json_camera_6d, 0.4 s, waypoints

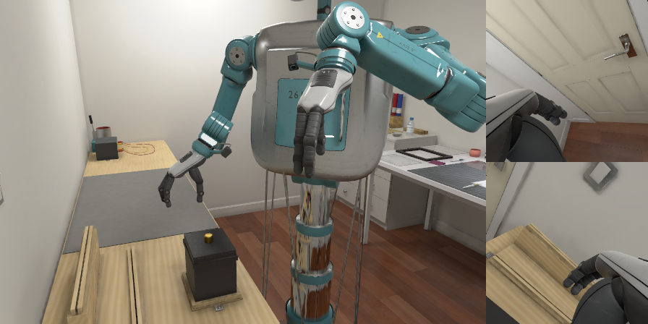R -163 105 956, 1 96 27, -95 9 -30, 70, tips 15 5 125, 21 90 125, 4 89 125. L 110 -8 547, 1 96 28, 42 -26 87, 96, tips 15 12 123, 21 -106 124, 4 -106 125. Base. Camera 635, -1 -96 -28
{"right": {"position": [-0.163, 0.105, 0.956], "rotation": [0.318, 0.256, -0.913, -0.948, 0.092, -0.304], "gripper": 0.070, "thumb": [0.015, 0.005, 0.125], "index": [0.021, 0.090, 0.125], "middle": [0.004, 0.089, 0.125]}, "left": {"position": [0.110, -0.008, 0.547], "rotation": [-0.907, -0.110, 0.406, 0.420, -0.258, 0.870], "gripper": 0.096, "thumb": [0.015, 0.012, 0.123], "index": [0.021, -0.106, 0.124], "middle": [0.004, -0.106, 0.125]}, "base": [0.000, 0.000, 0.000]}

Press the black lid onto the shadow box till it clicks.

{"right": {"position": [-0.179, 0.094, 0.957], "rotation": [0.316, 0.258, -0.913, -0.949, 0.091, -0.303], "gripper": 0.072, "thumb": [0.015, 0.003, 0.125], "index": [0.021, 0.091, 0.125], "middle": [0.004, 0.090, 0.125]}, "left": {"position": [0.110, -0.008, 0.547], "rotation": [-0.907, -0.110, 0.406, 0.420, -0.258, 0.870], "gripper": 0.096, "thumb": [0.015, 0.012, 0.123], "index": [0.021, -0.106, 0.124], "middle": [0.004, -0.106, 0.125]}, "base": [0.000, 0.000, 0.000]}
